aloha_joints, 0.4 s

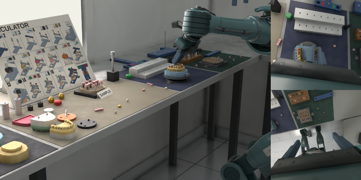R joints 143 38 -103 109 -44 97 -111, 325 -136 291, 0 0 -100, 0 -100 0, 110. L joints 116 66 -117 135 -116 66 69, 429 225 74, 53 -7 -84, -12 -99 0, 10. Torso joints 272. Base. Camera -544 1789 553, 57 -76 -31, -80 -61 0
[2.018, 1.145, -2.043, 2.363, -2.018, 1.148, 1.206, 0.09, 2.497, 0.672, -1.790, 1.906, -0.776, 1.700, -1.934, 1.00, 0.272, 0.000, 0.000, 0.000]

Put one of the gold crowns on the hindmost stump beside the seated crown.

[2.019, 1.147, -2.041, 2.359, -2.006, 1.144, 1.198, 0.23, 2.497, 0.672, -1.790, 1.905, -0.776, 1.701, -1.934, 1.00, 0.272, 0.000, 0.000, 0.000]
